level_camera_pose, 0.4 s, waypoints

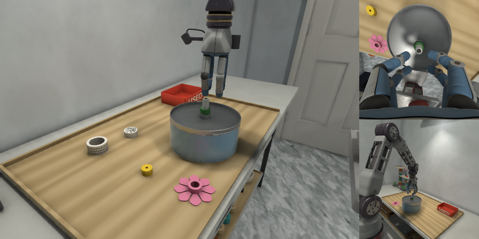R 93 175 549, 0 100 -1, 27 1 96, 35, tips 18 -26 147, 18 26 147, -18 26 146, -18 -25 146. Base. Camera 362, 1 44 90, 100 -1 0
R523544387500600499527501596035t500500500i500500500m500500500r500500500 B500500500

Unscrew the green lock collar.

R523553387500600499527501596035t500501500i500499500m500499500
